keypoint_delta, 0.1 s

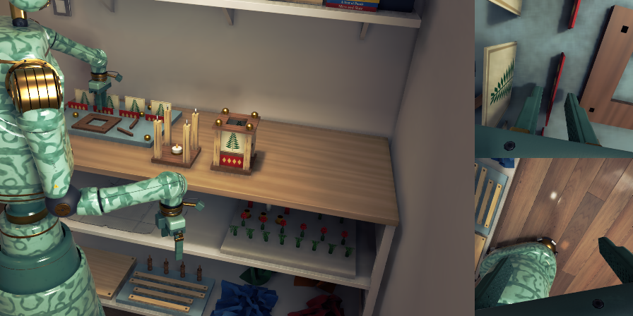R -145 904 1128, 0 100 0, 46 0 -89, 110. L -548 789 1917, 0 100 0, -25 0 -97, 30. Base. Camera 1625, 3 47 88, 100 -6 0

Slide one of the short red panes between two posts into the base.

R500500500 L500505500500499501501499501 B500500500
